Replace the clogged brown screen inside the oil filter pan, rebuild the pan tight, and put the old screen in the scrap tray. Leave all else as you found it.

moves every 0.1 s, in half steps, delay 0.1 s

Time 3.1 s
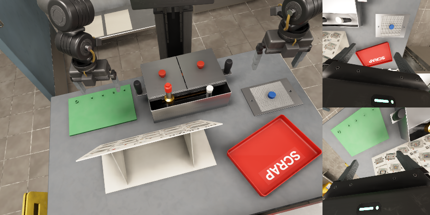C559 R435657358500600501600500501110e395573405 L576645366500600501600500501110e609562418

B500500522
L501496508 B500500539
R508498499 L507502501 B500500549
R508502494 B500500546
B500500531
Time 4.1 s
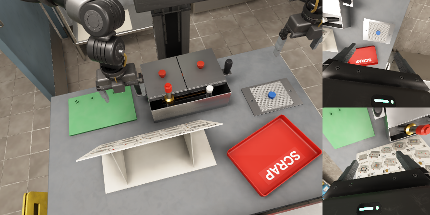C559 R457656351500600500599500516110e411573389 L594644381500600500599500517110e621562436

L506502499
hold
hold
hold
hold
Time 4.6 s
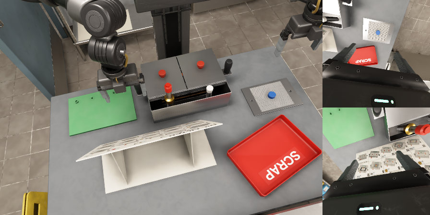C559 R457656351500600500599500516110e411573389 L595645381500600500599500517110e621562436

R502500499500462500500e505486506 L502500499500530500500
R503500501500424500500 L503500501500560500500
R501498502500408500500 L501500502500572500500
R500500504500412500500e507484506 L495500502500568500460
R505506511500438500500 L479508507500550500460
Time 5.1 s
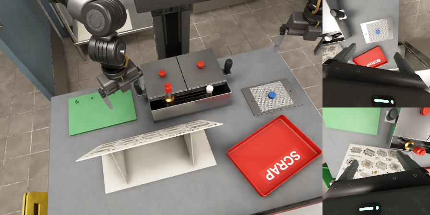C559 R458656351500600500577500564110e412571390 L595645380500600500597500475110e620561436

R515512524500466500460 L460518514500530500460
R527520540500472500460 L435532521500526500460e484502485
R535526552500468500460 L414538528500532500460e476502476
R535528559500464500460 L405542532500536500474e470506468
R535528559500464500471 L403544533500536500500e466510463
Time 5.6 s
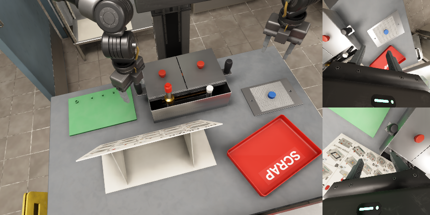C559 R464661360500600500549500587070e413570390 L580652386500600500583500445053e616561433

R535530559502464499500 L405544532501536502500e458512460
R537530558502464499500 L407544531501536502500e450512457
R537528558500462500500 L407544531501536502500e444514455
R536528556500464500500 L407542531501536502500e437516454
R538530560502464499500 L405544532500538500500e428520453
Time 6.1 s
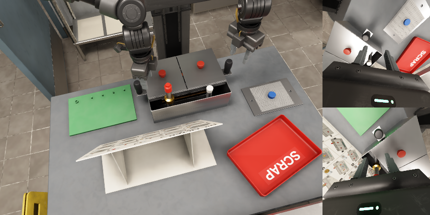C559 R474669376499600500516500599048e419571388 L554664394500600500560500420048e604564422

R535530559502464499500 L405544532498538501500e423522456
R535528559499464498500 L405544532501536502500e417524458
R536528556500464500500 L408540530501534502500
R530522546500470500500 L426534525500528500500
R521516532500480500500 L449524519498522501500
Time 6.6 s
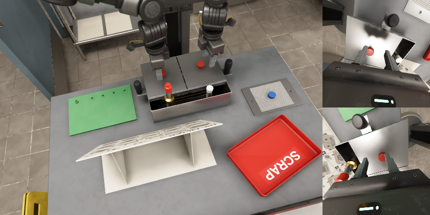C559 R483677391499600500483500599048e430574385 L529676402500600500531500405048e582570410

R511508519502490499500 L472514511
hold
hold
hold
hold
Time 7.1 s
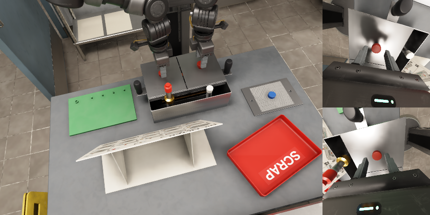C559 R485678394500600500477500597048e434576384 L524678404500600500524500403048e575573407

R501516502 L500514500500502500500
R500532504498502501500 L500530500500504500500
R499536503 L500534500
R500528500500502500500 L499528498
R500516500 L500516500
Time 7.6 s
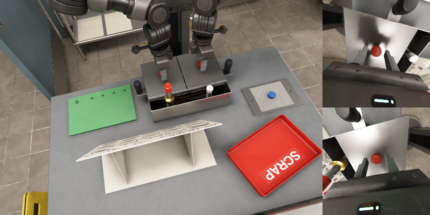C559 R485684395499600500477500597048e436580382 L524684404500600500522500403048e574577405

hold
hold
R501500502500500500460 L499500503500500500460
R500500500500500500460 L500500500500500500460
R500500500500500500460 L500500500500500500460
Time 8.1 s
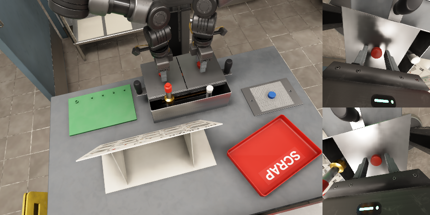C559 R485685395500600500478500598046e436582382 L524685404500600500522500403040e573578405

R500500500500500500462e501494502 L500500500500500500467
Re503492503
hold
R500496500 L500496500
R500478500 L500478500e504476509
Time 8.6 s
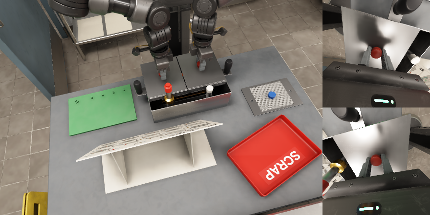C559 R485685395500600500478500598029e436581382 L524685404500600500522500403029e573579405

R500454500 L500456500e507462516
R496426502 L503426503500500500500e518442529
R489406500 L514406507e532430541
R463416495 L542414514e554436546
R435442488 L569438521e575452545
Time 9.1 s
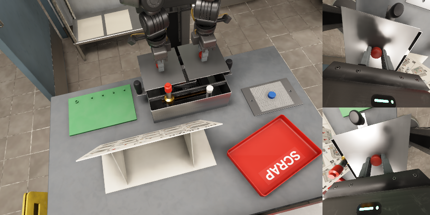C559 R483669394500600500478500597029e432570387 L526669404500600500522500403029e577567411

R413476478 L590468525e590474543
R402502472 L599490525e595490540
R399516471500500500500 L601506529e594504539
R401516470 L601512529e592512539
R403514469 L600518532e591520542
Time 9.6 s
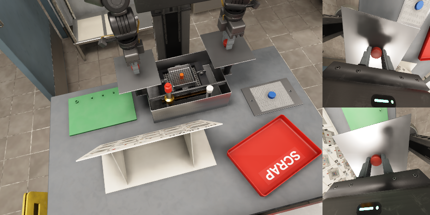C559 R459667388500600500478500597029e406568393 L551664411499600500522500402029e601561422

R401514466 L600522532e591526546
R405516460 L597526531e588532550
R406518457 L596528529e588536554
R409522454e434550523 L596532527e589554556
R412526452 L594538528e592570562
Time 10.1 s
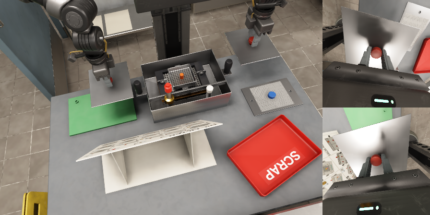C559 R433672378500600500477500597029e384576401 L577671419499600500522500402029e625569435

R413534449 L592544529e582572566
R419540447 L591550527e571564569
R426548448 L583556524
R431560450e482556495 L577566524e553580564
R444572455e489564490 L566574519
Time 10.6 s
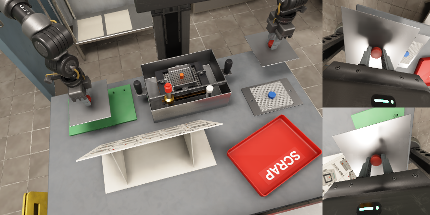C559 R411683364500600501478499597029e373588405 L601685426499600500522500402029e647588453

R457584463e495570485 L555584515e529580540
R473586475 L537584509e519572522
R487580486e504556485 L520578506e509564511
R497558493e504546489 L508558503e503548503
R501534497e500532496 L501534502e498530496
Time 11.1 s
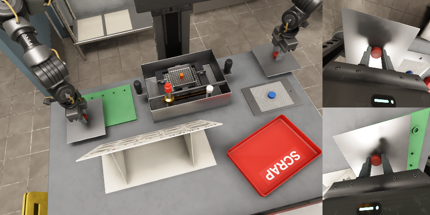C559 R403705357500600501478499597029e372605402 L612707429500600501522501402029e654608462

R504512500e503512497 L498512501
R503502501
hold
hold
L500500500500500500519
hold
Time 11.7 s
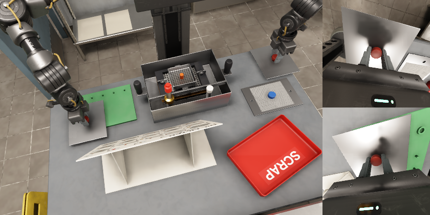C559 R403708357500600500478500597029e372609401 L612710429500600500522500402029e654611461

hold
hold
hold
L500500500
L500496500
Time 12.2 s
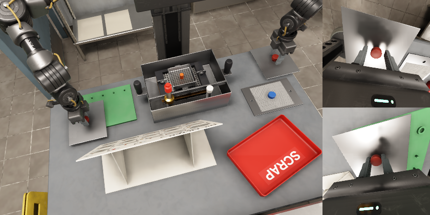C559 R403708357500600500478500597029e372609401 L612710429500600500522500403048e654611461

L500478500
L497456499
L489428494
L474410492500500500484
L454412486
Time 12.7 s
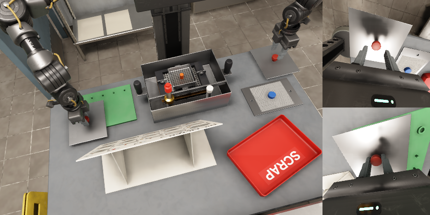C559 R403708357500600500478500597029e372609401 L610698429500600500522500403048e654607462

L434420481e468438440
L419434477e453432420
L410448475e437428410
L404458473e425430407
L403466474e420444411
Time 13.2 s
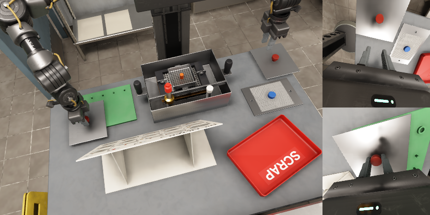C559 R403708357500600500478500598029e372609401 L590680423500600500522500403032e644590446

L400474473e416458415
L400478473e410466422
L399482471e406472428
L396486470e404478434
L397488472e403484441
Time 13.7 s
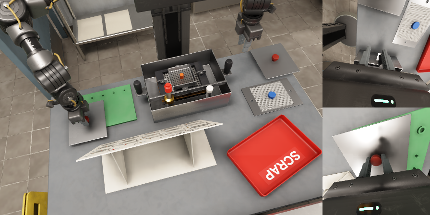C559 R403708357500600500478500598029e372609401 L564674415500600500522500403032e621579424

L397490472e404490447
L397494472e402492454
L397498472e403496460
L399500471e406502466
L399504471e404506471
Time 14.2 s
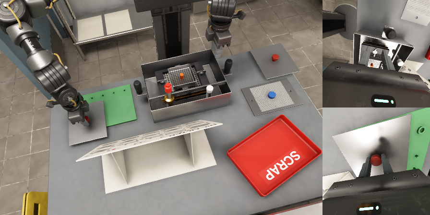C559 R403708357500600500478500598029e372609401 L536672408500600500522500403032e593576410

L400512473e403514474
L400520473e400522477
L407536474e409532479
L419550477e423552480
L450554486e452556482
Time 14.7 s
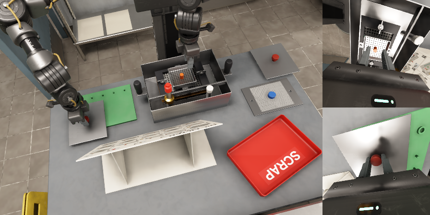C559 R403708357500600500478500598029e372609401 L510678400500600501522501403032e567580403

L477550493
L494530496
L500510500
L502500499
hold
hold
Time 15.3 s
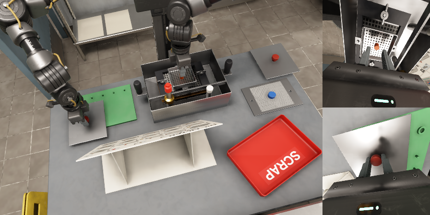C559 R403708357500600500478500598029e372609401 L504687399500600500522500403032e559590400

hold
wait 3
L503518501
L504538500
L503542501
L500534500
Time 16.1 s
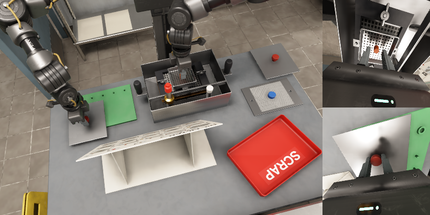C559 R403708357500600500478500597029e372609401 L505692399500600500522500403032e559593400

L500520500
hold
hold
R500500500500500500519 L501498502500500500468
hold
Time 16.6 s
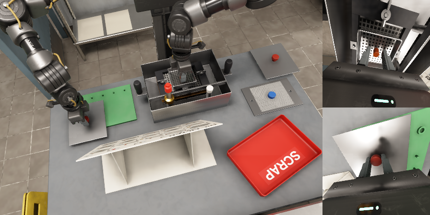C559 R403708357500600500478500597029e372609401 L505695399500600500522500403032e559597399

hold
hold
L500498500
L500482500
R500496500 L502458499
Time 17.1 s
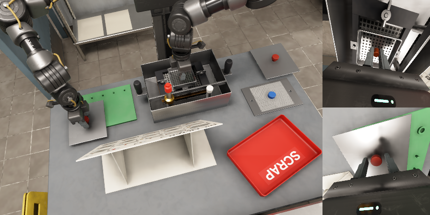C559 R403708357500600500478500597048e372609401 L505695399500600500522500403015e559596399

R500478500 L503430497
R503456503 L507412492e516432517
R509430509 L525418469e530438517
R515412519500500500460 L544436443e544454515
R534420537500500500460 L558458425e546474510
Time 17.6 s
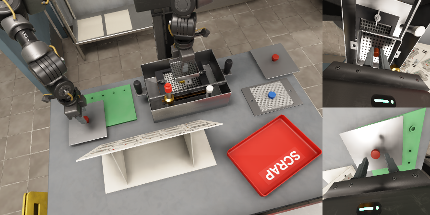C559 R404696358500600499478501597048e371604402 L508676394500600500522500403015e563583402

R553440555500500500460 L564474418e541482508
R565460567503500501460e507462501 L564480414
R571474573503500501470e515464493 L564478414
R573484574e520476486 L563478417
R578492575e529488476 L564480414
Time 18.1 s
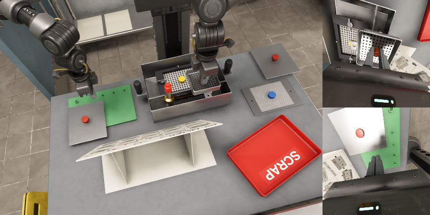C559 R419684374500600499478501597000e371595405 L525669372500600501522501403015e573579404

R582498570e543486465 L565492416
R585502567 L563508417
R587506562 L552542430
R590508558 L540570447
R594508552 L525594469
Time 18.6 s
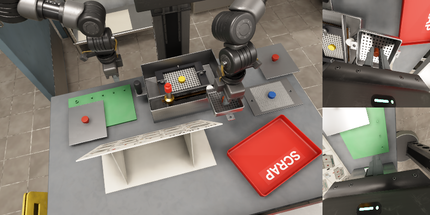C559 R441684391499600499478501598000e383591395 L541673351499600501522501403015e573583403

R596506547e608490447 L512604483
R598506537e617490454 L505608496
R601506529e623494462 L498608501
R601506516e617500471 L496598502
R599506506e605504481 L497586503e491572495
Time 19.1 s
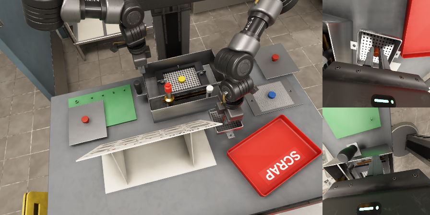C559 R467685401499600500478500597000e414589382 L543700348500600501522501403015e571602398

R580504497e578504489 L497560503
R556502492 L499536503
R528502494 L498512501
hold
R500500500
